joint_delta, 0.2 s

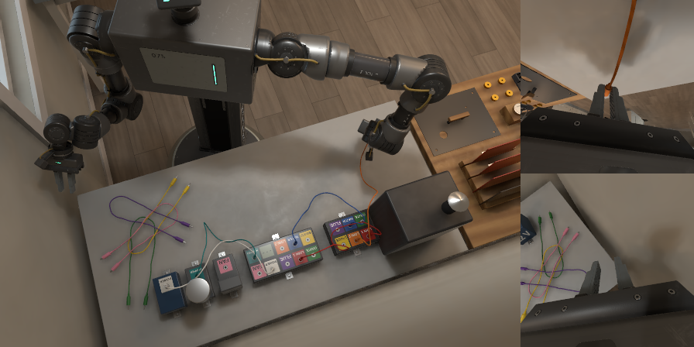R joints -3 1 12 138 60 -101 -68, 410 -379 163, 65 0 -76, 0 -100 0, 26. L joints 44 91 -111 110 -57 -22 88, 15 616 56, -49 18 -85, -35 -94 0, 11. Torso joints 844. Base. Camera 741 256 1489, -33 -2 -94, -13 99 2

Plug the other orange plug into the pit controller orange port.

R500500499500498500503500 L535543551593495499518489 B500500500
